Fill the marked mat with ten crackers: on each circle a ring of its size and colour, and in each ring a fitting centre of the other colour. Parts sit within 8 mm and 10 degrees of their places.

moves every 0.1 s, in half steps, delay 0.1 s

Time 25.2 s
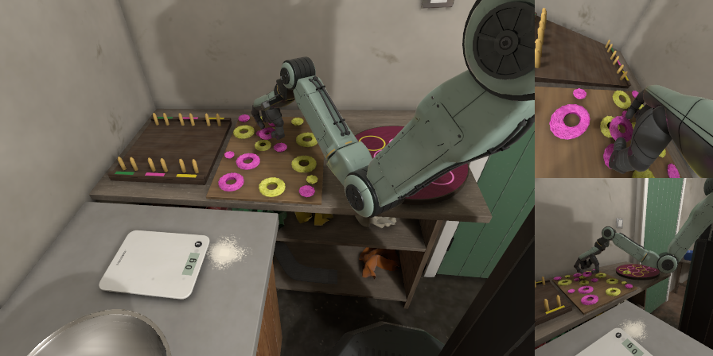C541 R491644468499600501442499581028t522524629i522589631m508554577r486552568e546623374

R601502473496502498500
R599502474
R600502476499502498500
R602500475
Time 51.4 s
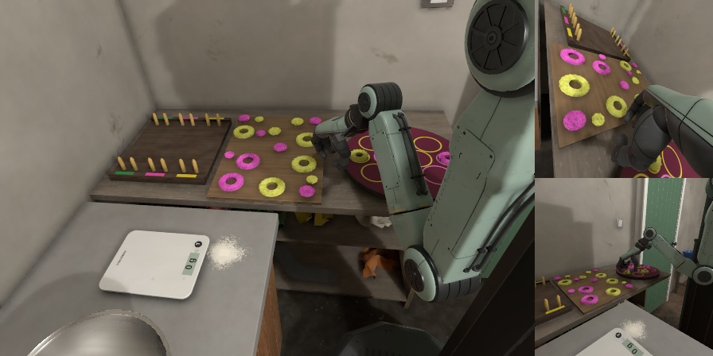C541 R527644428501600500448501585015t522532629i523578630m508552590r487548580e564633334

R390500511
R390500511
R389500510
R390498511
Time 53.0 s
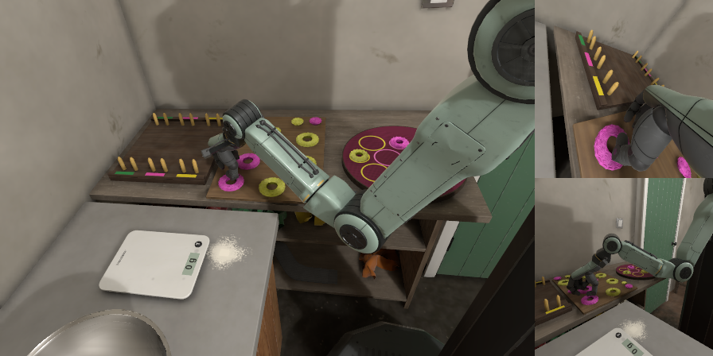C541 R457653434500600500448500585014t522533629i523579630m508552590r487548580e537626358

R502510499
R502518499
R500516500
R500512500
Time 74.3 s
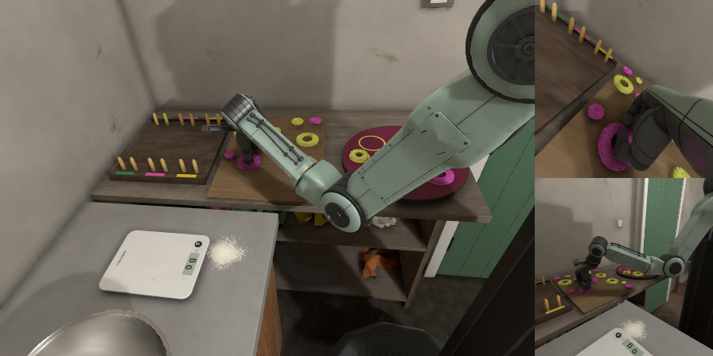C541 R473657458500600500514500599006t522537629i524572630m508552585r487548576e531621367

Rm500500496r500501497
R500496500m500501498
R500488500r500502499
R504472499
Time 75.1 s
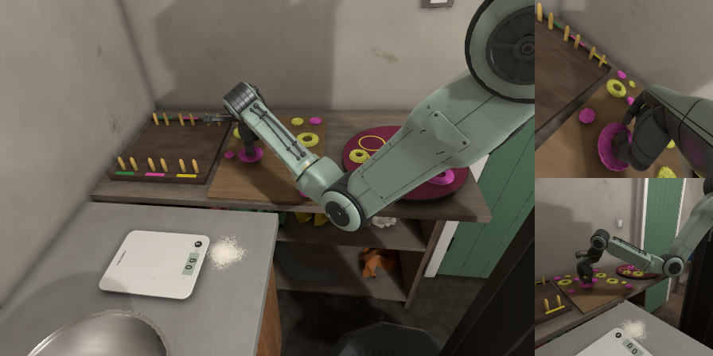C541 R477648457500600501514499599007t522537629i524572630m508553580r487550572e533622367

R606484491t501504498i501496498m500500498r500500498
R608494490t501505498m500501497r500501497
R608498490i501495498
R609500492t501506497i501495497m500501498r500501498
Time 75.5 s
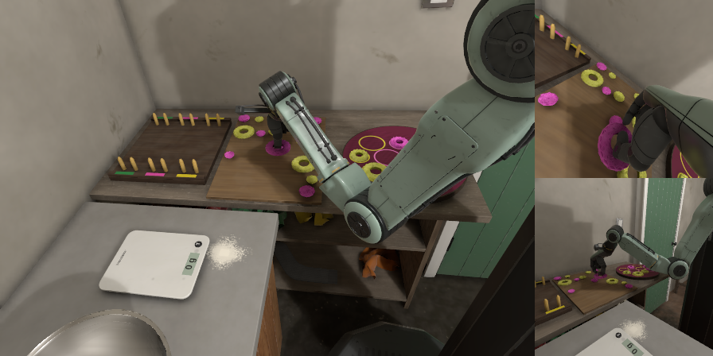C541 R500644455499600501514499599007t522537629i524572630m508553579r487551570e544627362

R609502492m500500498
R609502492t500507497i501494497
R608500490
R608500490
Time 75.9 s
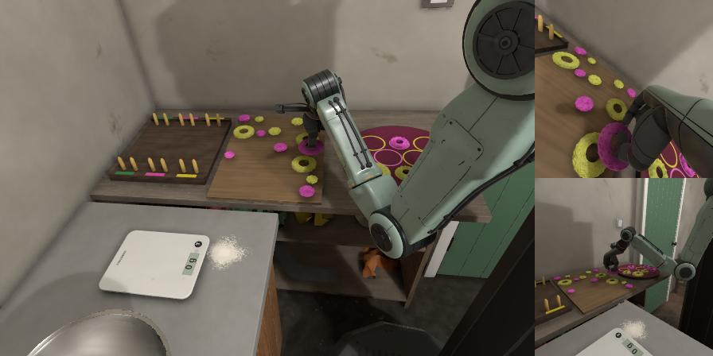C541 R524644453499600501514500599007t523537629i524572630m508554576r487552568e555630354

R608500490
R609500492
R607502493
R606504491
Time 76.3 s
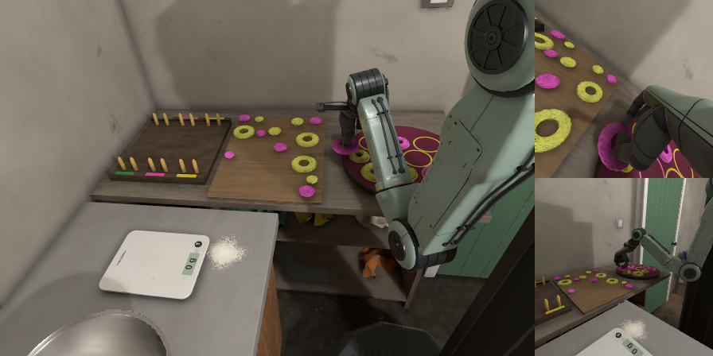C541 R548644451499600501514500599007t522537629i524572630m508554576r487552568e562632348

R606508491
R592516492
R567526494
R539530497
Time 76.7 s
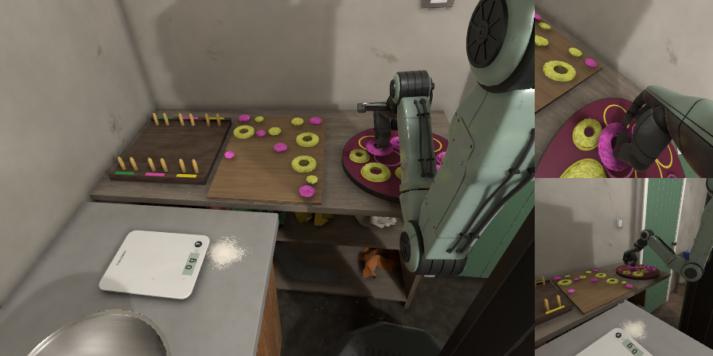C541 R571646449499600500514500599007t522537629i524572630m508554576r487552568e565632344

R516530498
R502524499
R499518498t501506498i501495498
R500512500t501504499i501496499
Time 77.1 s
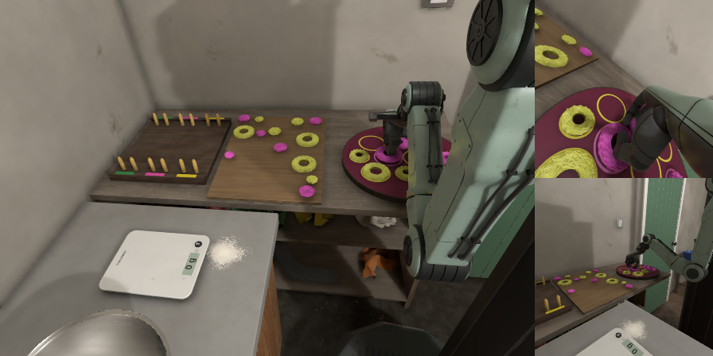C541 R576652449499600500514500599007t522537629i524572630m508554576r487552568e566633341

R498506501i501497499m500500502r500499501
R498504501i500497499m500500503r500499502
R500502500m500499504r500499503
Ri500496498
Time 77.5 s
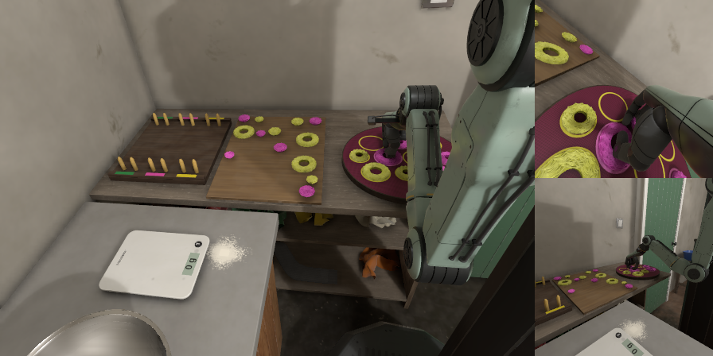C541 R576654449500600501514500599007t522537629i524572631m508554578r487551569e566633341

Ri500497499m500500501
Ri501496498
Rt500502499i500498499
Rt499500500i500499500
Rt500499500i500501500
hold
Rt501498500i500502500
Rt500498500i499502500
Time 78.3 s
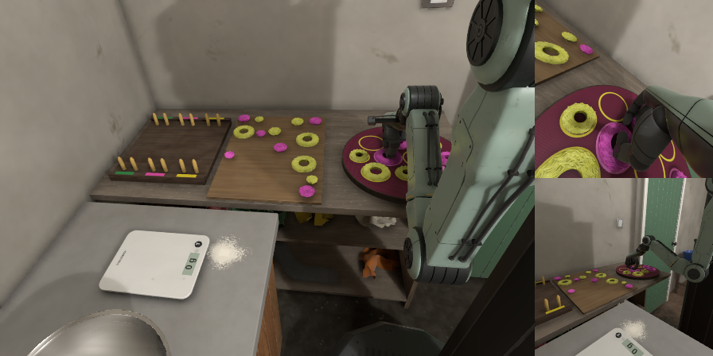C541 R576654449500600500514500599008t522536629i524573631m508553580r487550571e566633341

Rt500495500i499505500m500499501
Rt499497500i499506500m500499505r500499504
Rt500499500m500500507r500499506
Rt500501500i500502500m500500507r500499506
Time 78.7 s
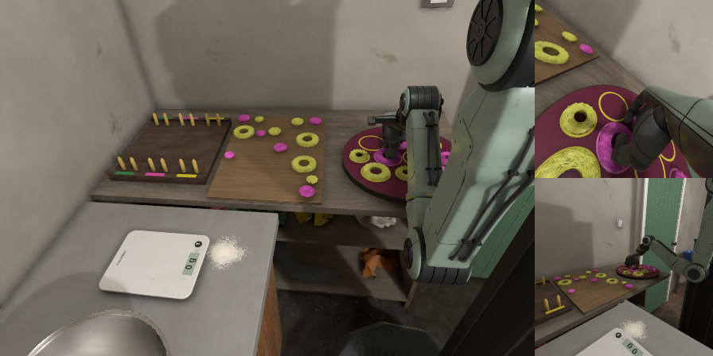C541 R576654449500600500514500599014t522532629i523578631m508552583r487550573e566633340

R500494500m500500505r500499505
R500482500
R492470499
R478464501r500500501
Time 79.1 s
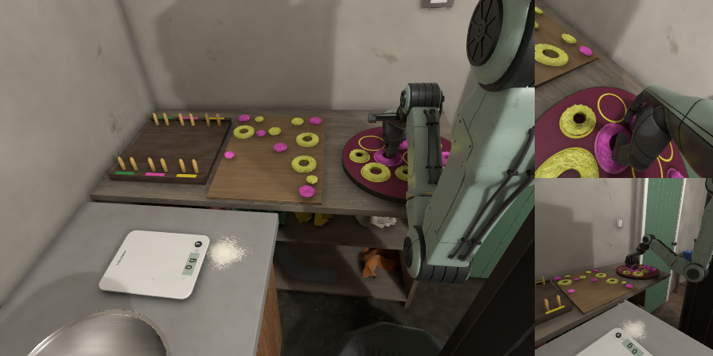C541 R576652449500600501514499599014t522533629i523579631m508552589r487549579e566633341

R454466501
R427472500
R411482502
R405490504
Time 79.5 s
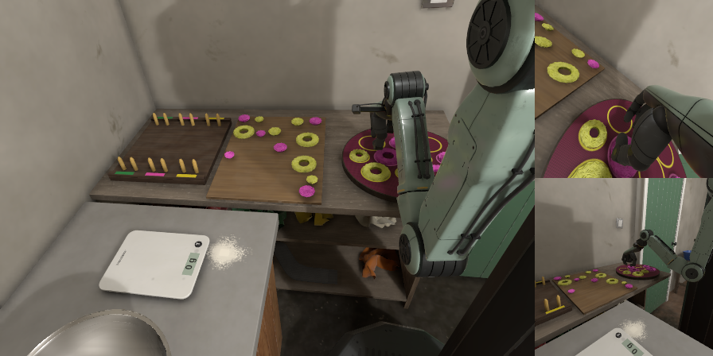C541 R564645449500600501514499599014t522533629i523579631m508552589r487549580e565632344

R406498502
R406500502
R405500501
R405502501
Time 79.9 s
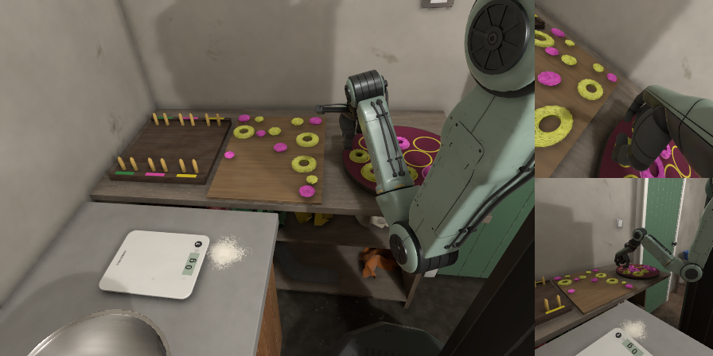C541 R542644449500600501515499599014t522533629i523579631m508552589r487549580e561632347

R408508501
R408514501
R421522502
R444532500
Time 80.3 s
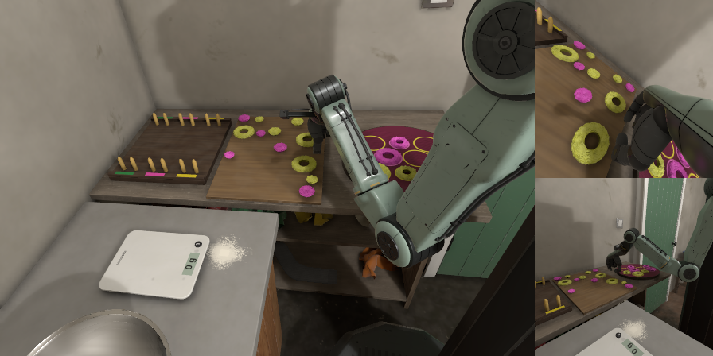C541 R522646450500600500515500599014t522533629i523579631m508552589r487549580e556631351

R467530499
R486524500
R496514501
R500506500
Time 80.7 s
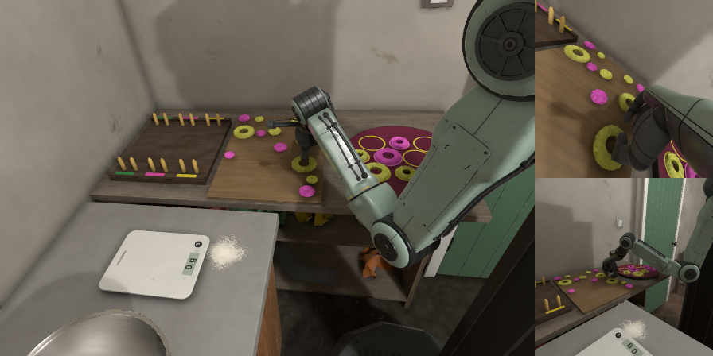C541 R515653450500600500514500599014t522533629i523579631m508552589r487549580e554631351

hold
hold
hold
R500508500
R500516500499500498500
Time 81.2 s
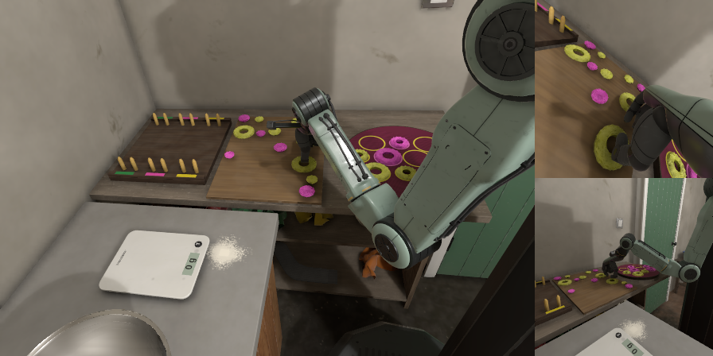C541 R515653450500600500514500599014t522533629i523579631m508552589r487549580e554631351

R499518498
R499512498
R500508500
R500506500
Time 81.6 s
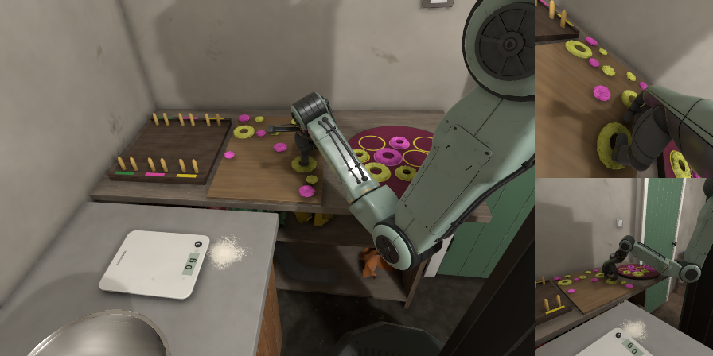C541 R515656450501600500514500599014t522533629i523579631m508552589r487549580e555631350

hold
hold
hold
Rt500504500i500496500
Rt500505500i501495500
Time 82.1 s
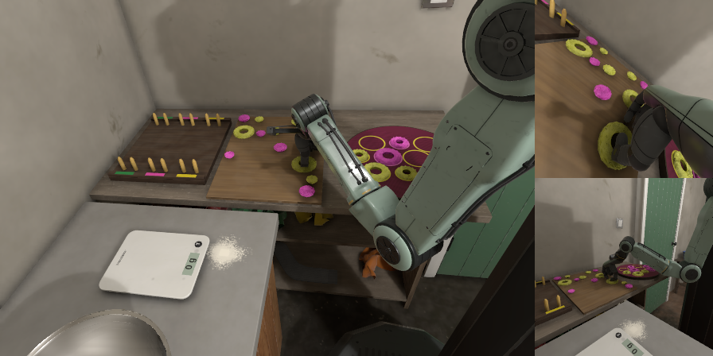C541 R515657450500600500514500599014t522533629i523579631m508552589r487549580e555631350

Ri501495500
Ri501495500
Rt500501500i500495500
Rt500501500i500495500
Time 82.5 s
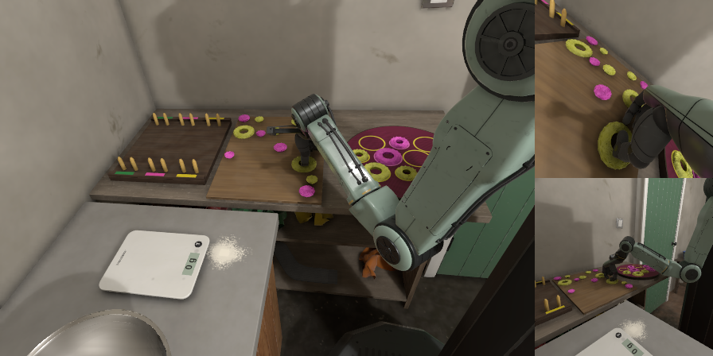C541 R515657450500600500514500599006t522538629i524573631m508552589r487549580e555631350

Rt500498499i500499499
Rt500501498i500498498m500500499r500500499
Rt501504497i501496497m500500496r500500496
Rt501506498
Ri501494498m500500496r500500496
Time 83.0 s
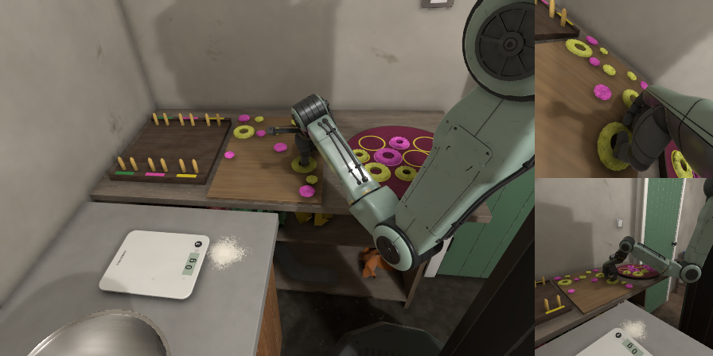C541 R515657450500600500514500599006t522537628i524571630m508552588r487549578e555631350

Rt500506498m500500496r500500497
Rm500500496r500500497
Rm500500496r500500497
Rt500507497m500500496r500501497
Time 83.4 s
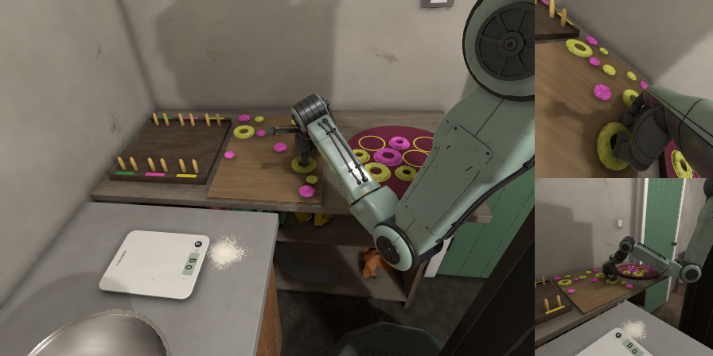C541 R515657450500600500514500599006t523537629i524571631m508552582r487549574e555631350

R500496500
R500488500m500500497r500501497
R504474499
R512460499m500501498r500501497
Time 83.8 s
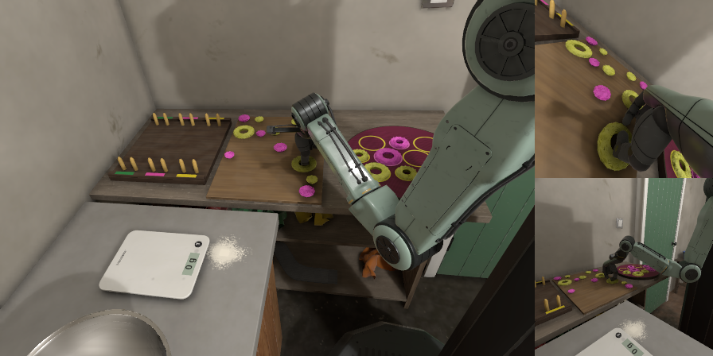C541 R515656450501600500514500599006t522537629i524571631m508552578r487550570e555631350

R533454499
R562456498
R583466496
R594480495
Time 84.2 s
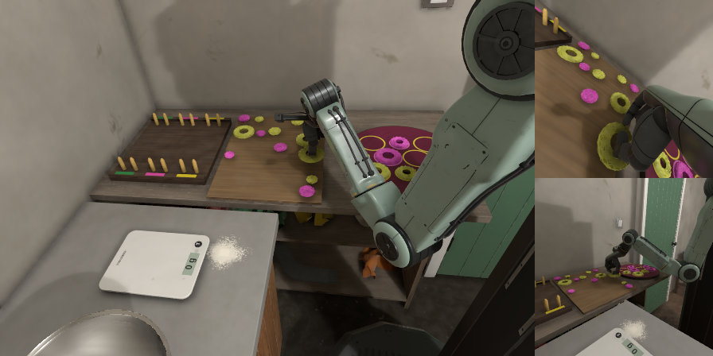C541 R523647449500600500514500599006t522537629i524571631m508553576r487551567e556631351

R597492495
R597498495
R599500494
R597500495
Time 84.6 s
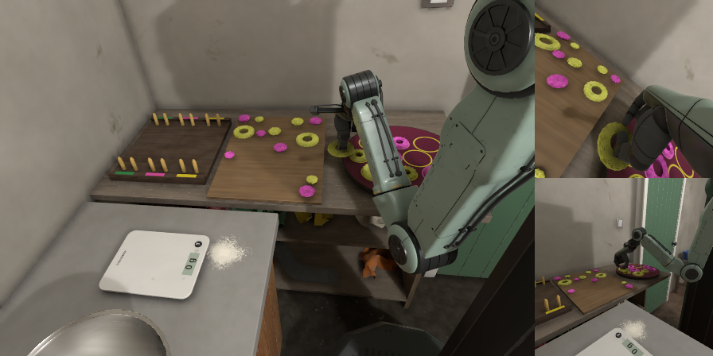C541 R544644448500600500514500599006t522537629i524571631m508553576r487551567e561632346

R597500495
R597500495
R599500494
R599502494
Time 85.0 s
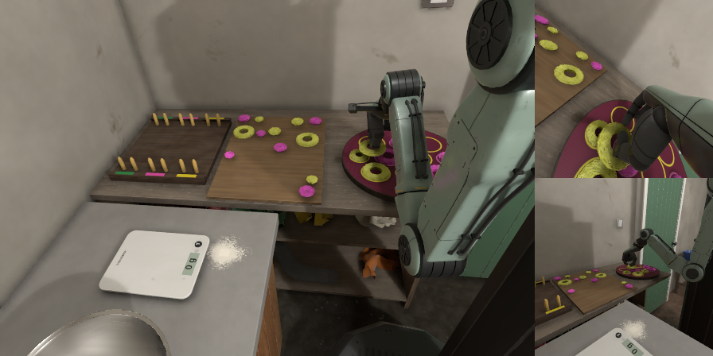C541 R566644447500600500514500599006t522537629i524571631m508553576r487551567e565632344

R597504495
R595508496
R583516496
R558526496
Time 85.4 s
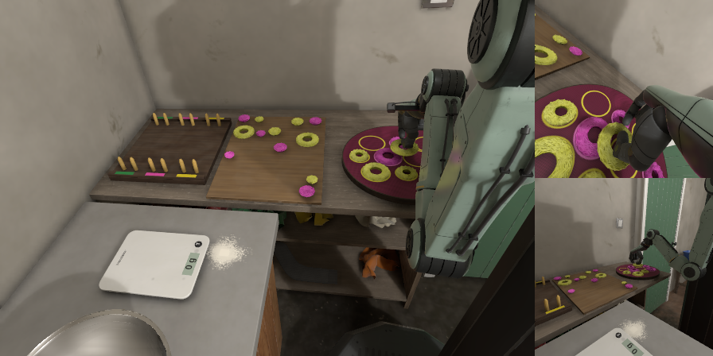C541 R588645446500600500514500599006t522537629i524571631m508553576r487551567e568632345

R535530497
R513528498
R502524499
R498518501
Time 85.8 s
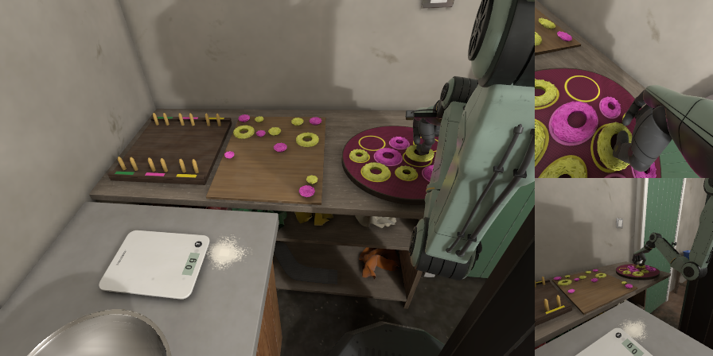C541 R597651445500600500514500599006t522537629i524571631m508553576r487551567e569632344

R498512501
R500508500
hold
hold
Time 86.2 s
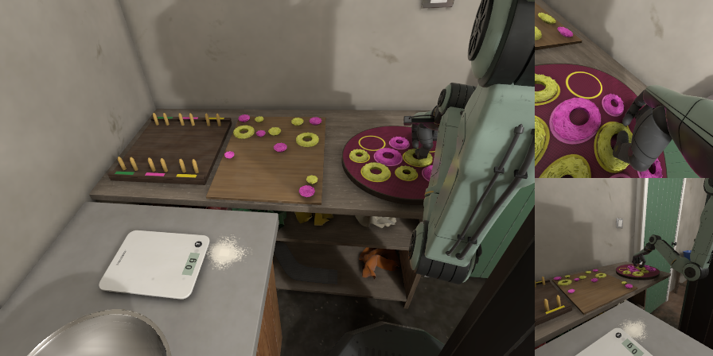C541 R597654445500600500514500599006t522537629i524571631m508553576r487551567e568633342

R500502500501500502500t500503499i500497499
Rt500499500i500499500
Ri500501500
Rt500499500
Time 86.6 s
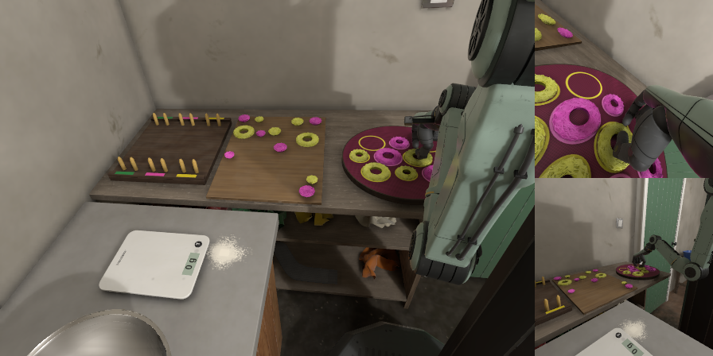C541 R597654445500600501514500599007t522537629i524571631m508553576r487551567e568633342

Rt500499500i500502500
Rt500498500i500502500
Rt500495500i499505500m500500501r500500501
Rt500496500i499507500m500499506r500498506
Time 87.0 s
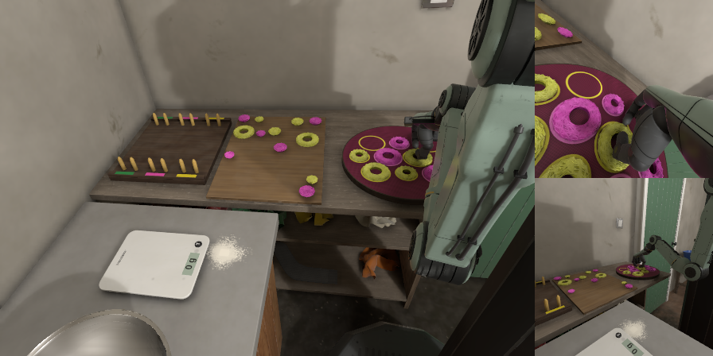C541 R597654445500600500514500599009t522535629i524573631m508553576r487551567e568633342

Rt500499500i499505500m500498509r500499506
Rm500499509r500499507
R500492500t500502500m500500507r500499507
R500482500
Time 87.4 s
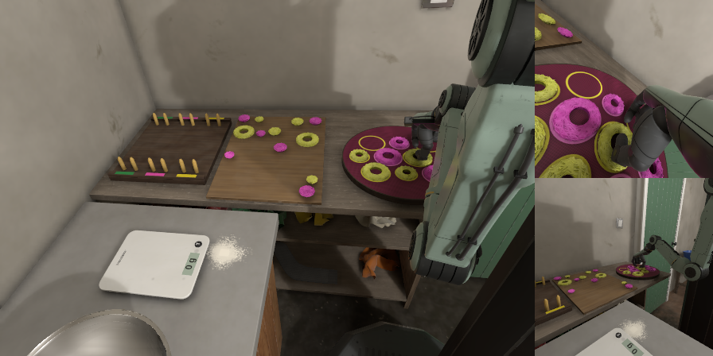C541 R597654445500600500514500599014t522532629i523579631m508552585r487549574e568633342

R490470502500498500500m500501503
R473462510500496500500
R449462521500492500500r500500501
R423472533499488498500
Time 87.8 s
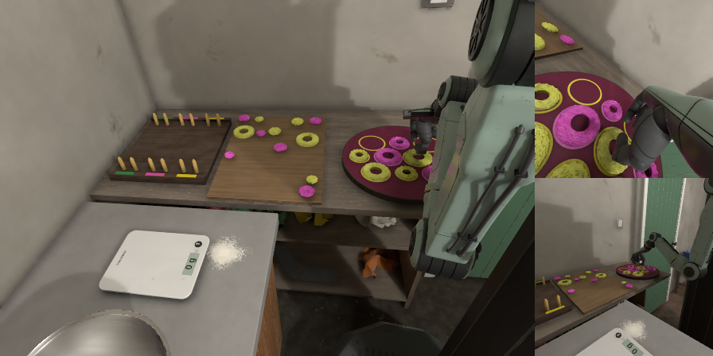C541 R594648446500600501513499599013t522534629i523579631m508553589r487548579e569632345

R404484538498488501500
R400494541498488501500
R400498541500486500500
R400498539501486502500
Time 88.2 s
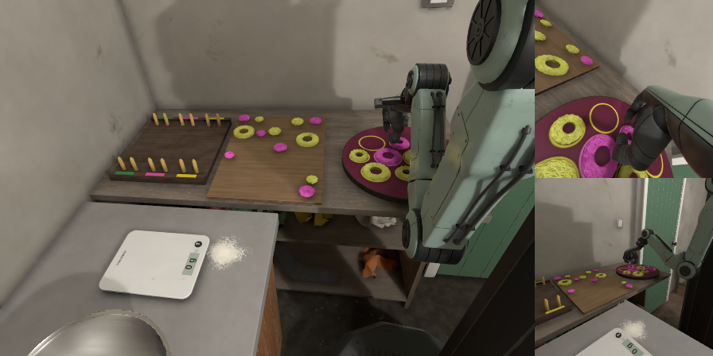C541 R575644454501600500504500600013t522534629i523579631m508553589r487548580e567631352

R400500539501488502500
R398500540501488502500
R400500541501486502500
R400500541501486502500
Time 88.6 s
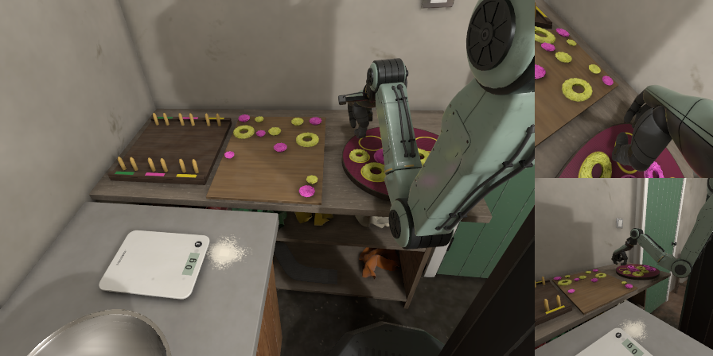C541 R552644463501600500494500600013t522534629i523579631m508553589r487548580e563630359

R401500540501488502500
R401498540501488502500
R400498541501486502500
R400500541501486502500
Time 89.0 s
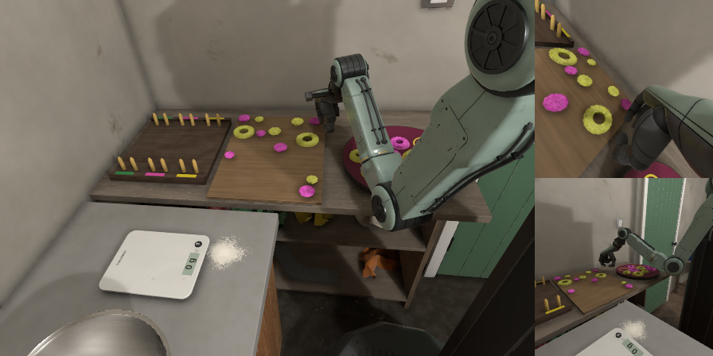C541 R530644472501600499484501599013t522534629i523579631m508553589r487548580e556626369

R401500540502488503500
R401500540502488503500
R400498541501488502500
R400498541501488502500
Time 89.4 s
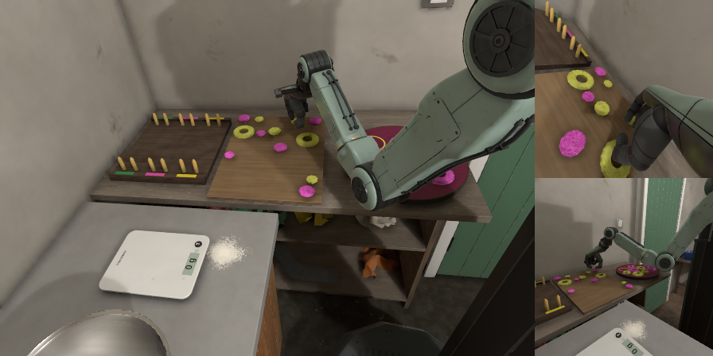C541 R507644482500600500474501597013t522534629i523579631m508553589r487548580e547620380

R400500541501486502500
R401500540501486502500
R404504541504488502500
R407510538504488502500
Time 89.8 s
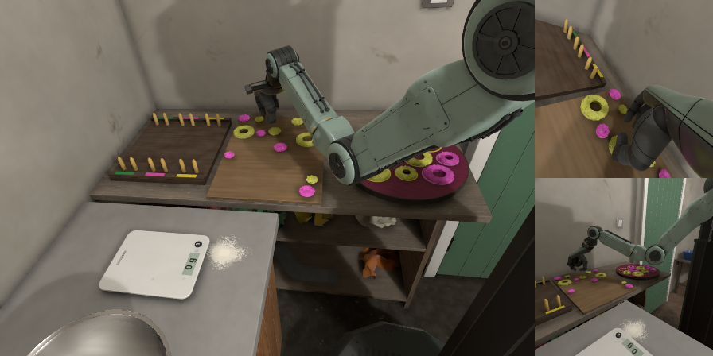C541 R484644491501600499465501593013t522534629i523579631m508553589r487548580e536610391

R418518533501490502500
R438528527502492503500
R462534519502494503500
R482530510502496503500
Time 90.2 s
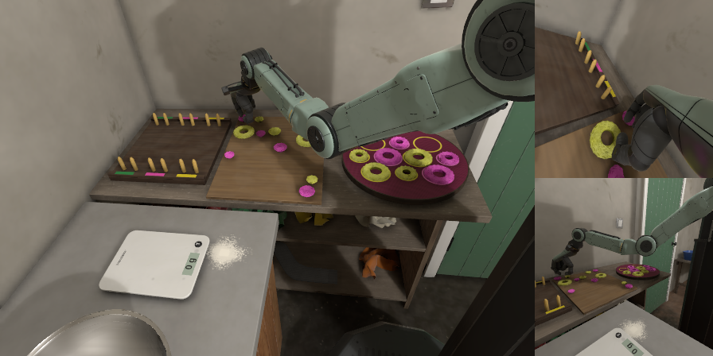C541 R466648498501600499457501590013t522534629i523579631m508553590r487548580e526599399

R495518503
R501508502503498500500
hold
R501502502500500500500
